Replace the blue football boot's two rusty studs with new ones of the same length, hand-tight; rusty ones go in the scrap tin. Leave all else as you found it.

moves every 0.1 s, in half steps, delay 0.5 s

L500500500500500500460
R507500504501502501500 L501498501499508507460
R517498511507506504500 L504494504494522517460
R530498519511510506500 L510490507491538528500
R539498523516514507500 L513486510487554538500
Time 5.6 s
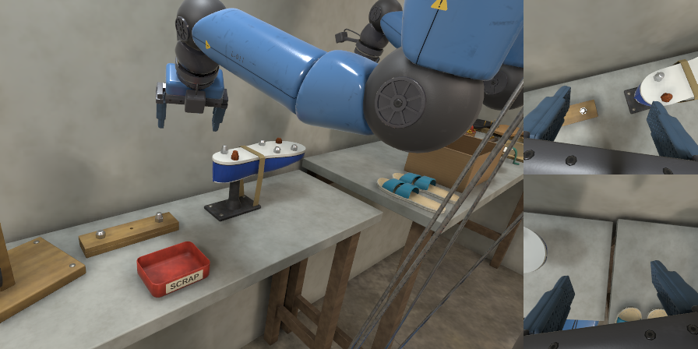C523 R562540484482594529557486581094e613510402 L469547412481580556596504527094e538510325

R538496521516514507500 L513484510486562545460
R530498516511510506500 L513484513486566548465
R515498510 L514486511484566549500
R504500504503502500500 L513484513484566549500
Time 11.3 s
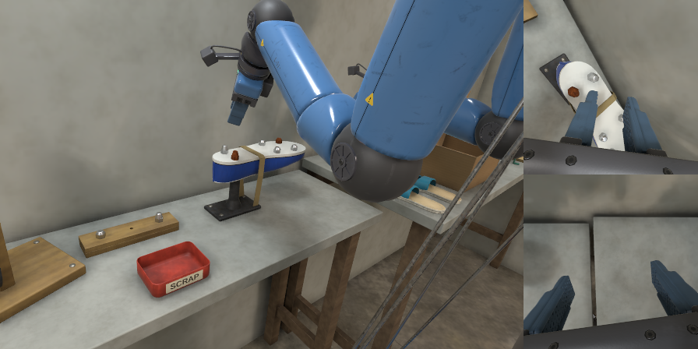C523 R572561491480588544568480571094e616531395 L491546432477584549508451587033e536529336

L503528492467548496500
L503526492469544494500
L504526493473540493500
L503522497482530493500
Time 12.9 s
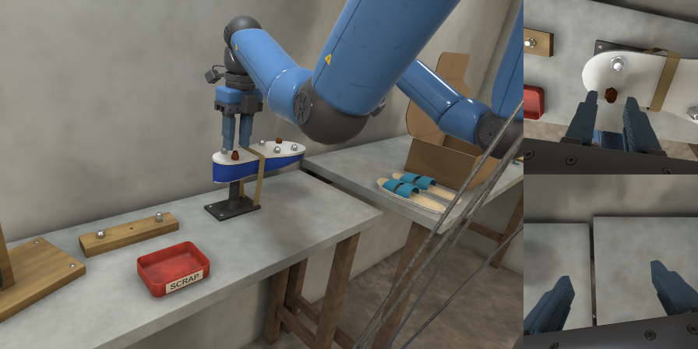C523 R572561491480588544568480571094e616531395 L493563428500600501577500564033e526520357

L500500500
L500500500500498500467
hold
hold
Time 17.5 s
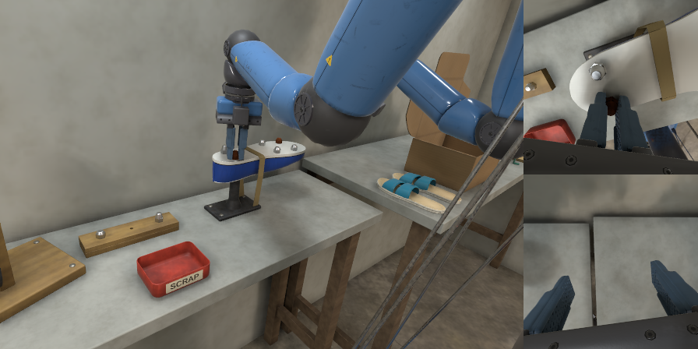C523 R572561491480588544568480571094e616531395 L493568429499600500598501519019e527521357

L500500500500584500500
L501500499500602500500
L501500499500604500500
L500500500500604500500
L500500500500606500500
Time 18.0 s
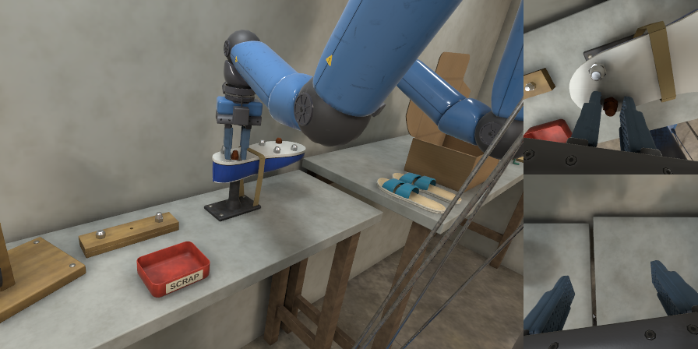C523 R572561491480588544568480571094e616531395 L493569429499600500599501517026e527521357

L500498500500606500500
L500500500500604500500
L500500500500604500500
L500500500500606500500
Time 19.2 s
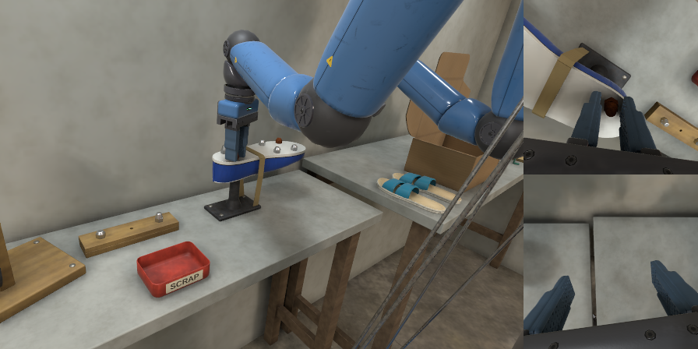C523 R572561491480588544568480571094e616531395 L493569429500600501445501416026e527521356

L500498500500606500500
L500498500500604500500
L500500500500604500500
L501500499500604500500
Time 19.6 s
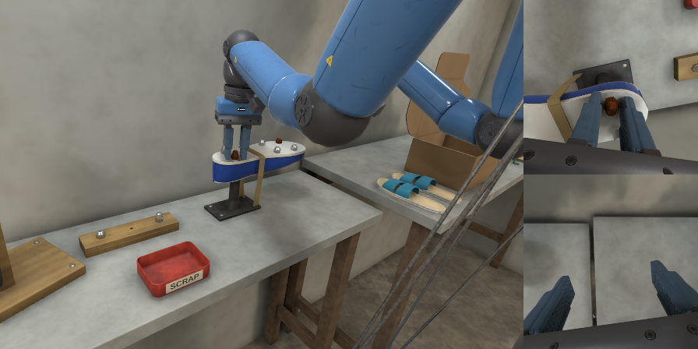C523 R572561491480588544568480571094e616531395 L493569429500600501402500482026e527521357

L500498500500604500500
L500498500500606500500
L500500500500606500500
L500500500500596500500
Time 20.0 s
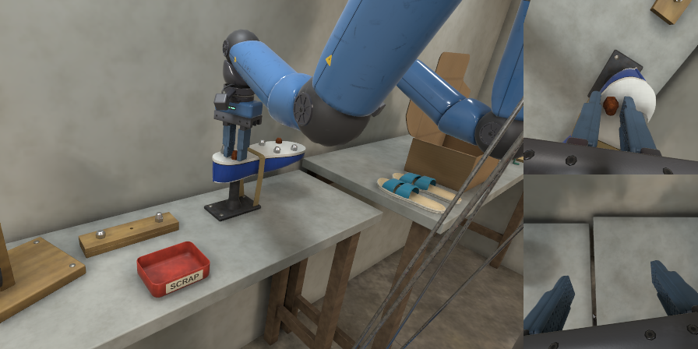C523 R572561491480588544568480571094e616531395 L493568429500600500413500550026e526521357

L500500500500560500500
hold
hold
L500498500501500501474
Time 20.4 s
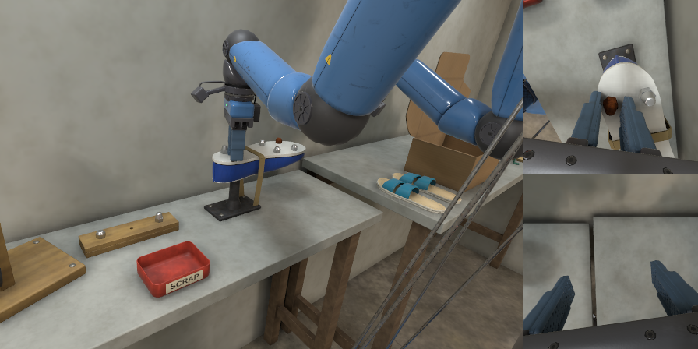C523 R572561491480588544568480571094e616531395 L493568429501600500486500599026e526520357

hold
hold
hold
hold
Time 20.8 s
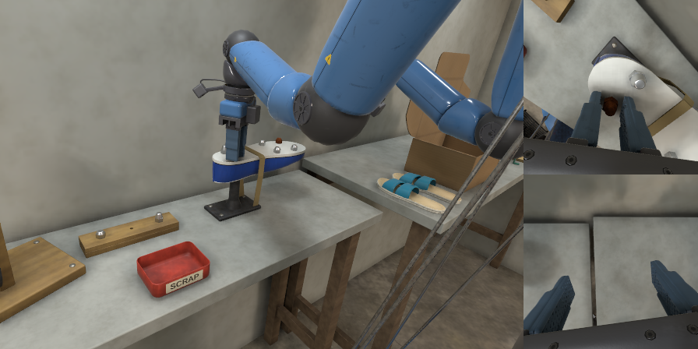C523 R572561491480588544568480571094e616531395 L493569429500600499533501595026e526520357

hold
hold
hold
L500500500500456500500
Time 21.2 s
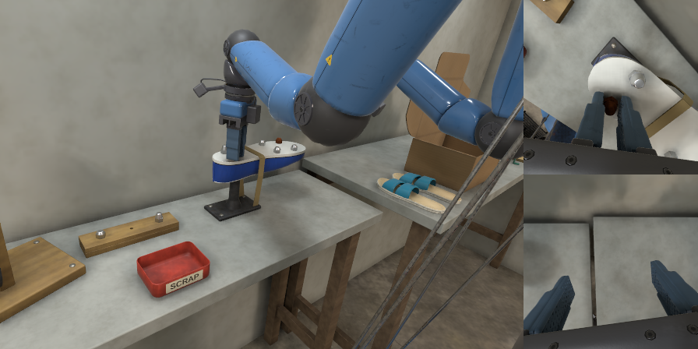C523 R572561491480588544568480571094e616531395 L493568429500600500533500595020e526521357

L500500500500410500500
L500500500500396500500
L500500500500396500500
L500500500500394500500
L500500500500394500500
L500500500500396500500
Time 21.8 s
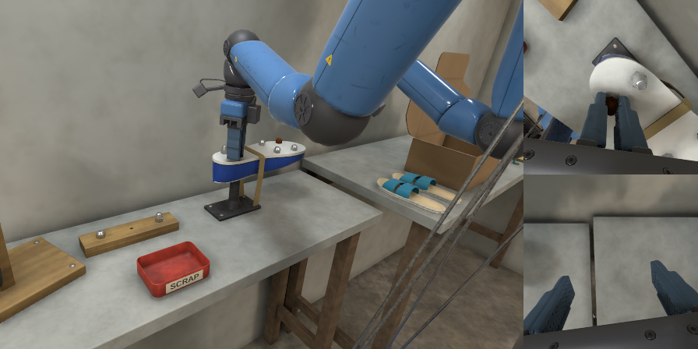C523 R572561491480588544568480571094e616531395 L493568429500600500528500596015e526521357

L500500500500396500500
L500500500500396500500
L500500500500394500500
L500500500500394500500
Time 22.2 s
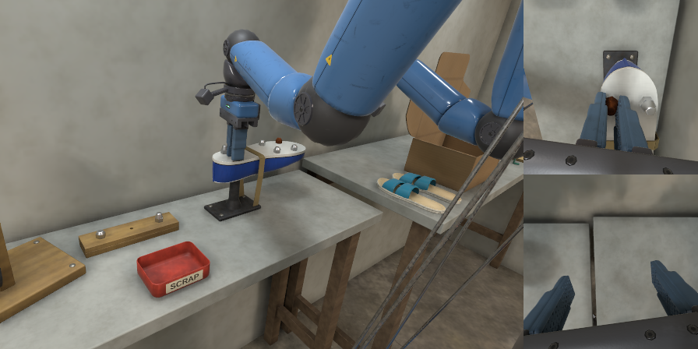C523 R572561491480588544568480571094e616531395 L493568429500600500443500582015e526521357

L501500499500394500500
L501500499500396500500
L501500499500396500500
L500500500500396500500
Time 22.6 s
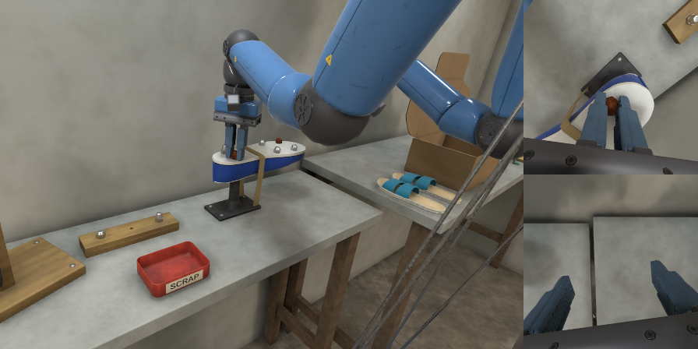C523 R572561491480588544568480571094e616531395 L493568429500600500401500516015e526521357

L501500501500396500500
L501500501500394500500
L500500500500394500500
L500500500500396500500
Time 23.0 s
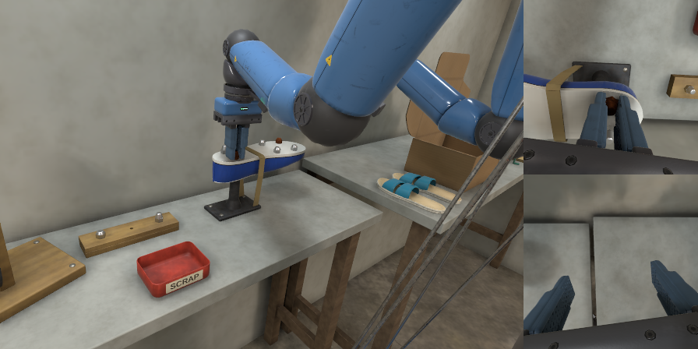C523 R572561491480588544568480571094e616531395 L493568429500600500420500439015e526521357

L500500500500396500500
L500500500500394500500
L501500501500394500500
L501500501500396500500
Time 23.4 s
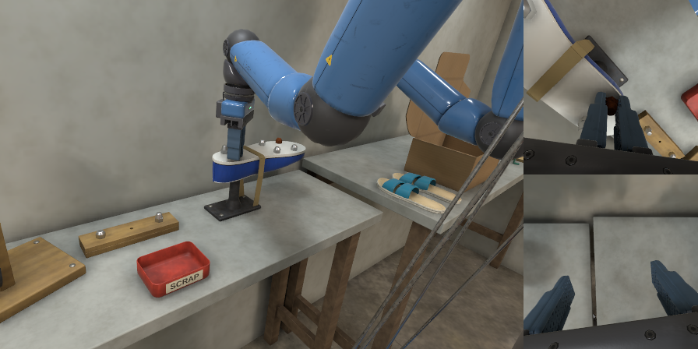C523 R572561491480588544568480571094e616531395 L493568429500600500488500401015e526521357

L501500501500396500500
L500500500500396500500
L500500500500402500511
L500500500500440500500
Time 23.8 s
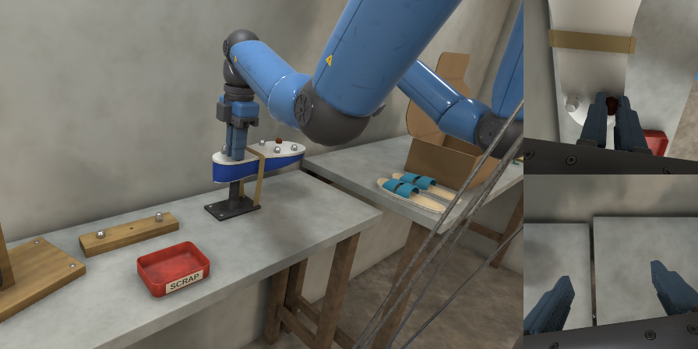C523 R572561491480588544568480571094e616531395 L493568429500600500564500423015e526521357

L500500500500480500500
hold
L500500500500508500500
L500500500500544500500
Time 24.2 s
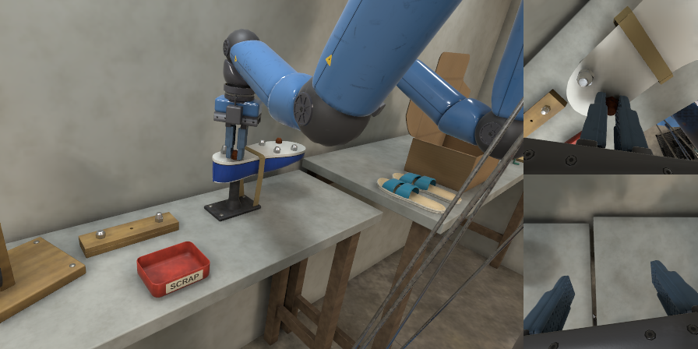C523 R572561491480588544568480571094e616531395 L493568429500600500600500492015e526521357

L500498500500584500500
L500498500500602500500
L500500500500604500500
L501500499500606500500
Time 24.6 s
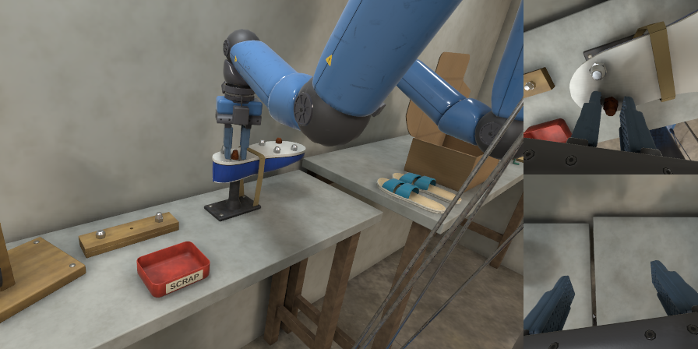C523 R572561491480588544568480571094e616531395 L493568429500600500598500519026e526521357

L501500499500604500500
L500500500500604500500
L500500500500606500500
L500498500500606500500
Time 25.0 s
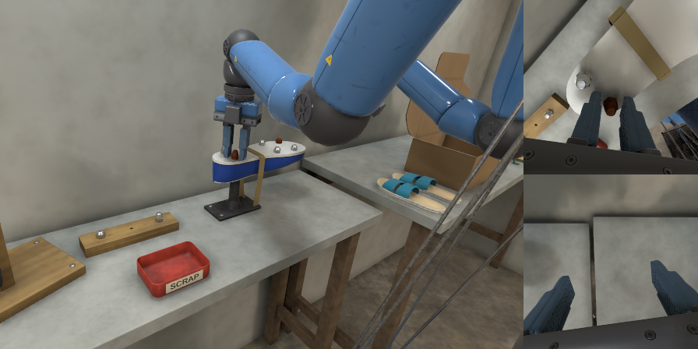C523 R572561491480588544568480571094e616531395 L493568429500600500594500467026e526521357

L500498500500604500500
L500500500500604500500
L500500500500604500500
L500500500500604500500
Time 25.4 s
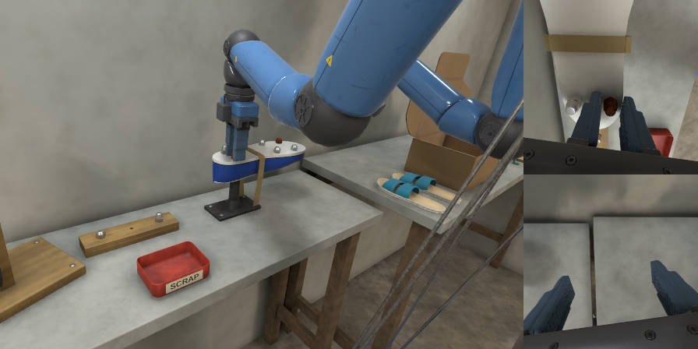C523 R572561491480588544568480571094e616531395 L493568429500600500541500409026e527521357

L500500500500606500500
L500500500500606500500
L501498499500606500500
L501498499500604500500
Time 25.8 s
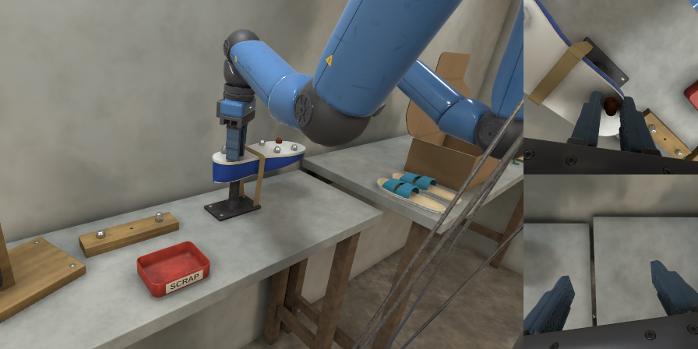C523 R572561491480588544568480571094e616531395 L493568429500600500463500407026e527521357

L500500500500604500500
L500500500500604500500
L500500500500604500500
L500500500500606500500
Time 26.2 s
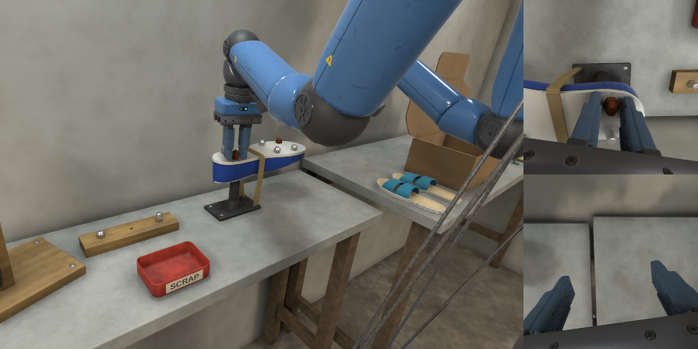C523 R572561491480588544568480571094e616531395 L493568429500600500407500463026e526521357

L500498500500606500500
L500498500500604500500
L500500500500604500500
L501500499500606500500
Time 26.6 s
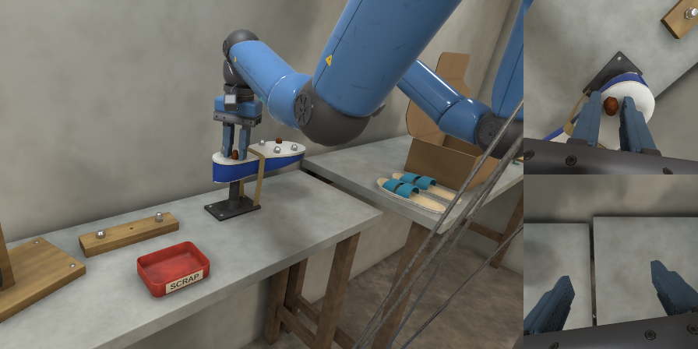C523 R572561491480588544568480571094e616531395 L493568429501600500409500541026e526521357

L500498500500598500500
L500500500500560500500
hold
hold
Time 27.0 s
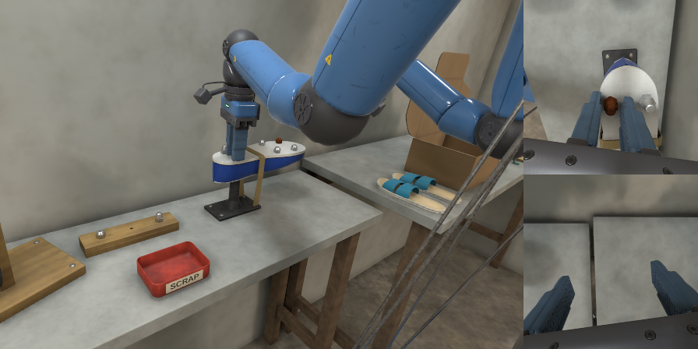C523 R572561491480588544568480571094e616531395 L493568429501600500466500594026e526520357

L500498500501500501474
hold
L500500500500500500500
hold
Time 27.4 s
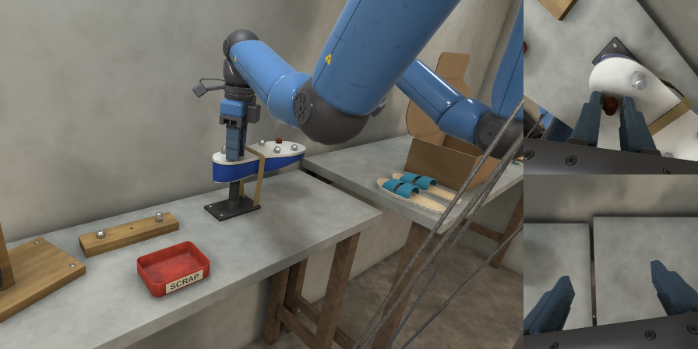C523 R572561491480588544568480571094e616531395 L493568429500600499531501595026e526520357

L500500500
hold
hold
hold
